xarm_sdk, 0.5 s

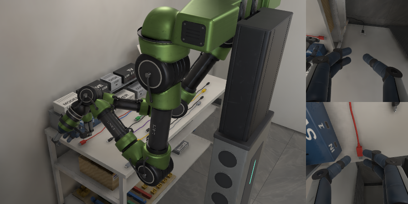R 602 75 840, 12 6 -99, -98 16 -11, 25, tips 0 -22 146, 12 20 147, -12 20 147. L 493 276 971, 43 -1 -90, 1 100 0, 24, tips 0 21 145, 12 -20 147, -12 -20 147. Base. Camera -354 920 1764, 48 -71 -51, -82 -57 3
right.set_servo_cartesian([602.4, 75.2, 839.6, -173.9, 4.5, -98.6])
right.set_gripper_position(169)
right.move_thumb(0.0, -21.8, 146.0)
right.move_index(11.5, 20.2, 146.9)
right.move_middle(-11.5, 20.4, 147.0)
left.set_servo_cartesian([492.7, 275.8, 971.2, -179.8, 25.4, 179.6])
left.set_gripper_position(161)
left.move_thumb(0.0, 21.2, 145.3)
left.move_index(11.5, -19.8, 146.7)
left.move_middle(-11.5, -19.8, 146.8)
base.move(0.0, 0.0, 0.0)

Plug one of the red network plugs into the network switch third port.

right.set_servo_cartesian([602.5, 74.9, 832.9, -173.9, 4.8, -95.6])
right.set_gripper_position(168)
right.move_thumb(0.0, -22.2, 146.3)
right.move_index(11.5, 20.3, 146.8)
right.move_middle(-11.5, 20.5, 146.9)
left.set_servo_cartesian([492.8, 276.0, 971.1, -179.8, 25.4, 179.5])
left.set_gripper_position(162)
left.move_thumb(0.0, 20.8, 145.3)
left.move_index(11.5, -20.1, 146.9)
left.move_middle(-11.5, -20.1, 146.9)
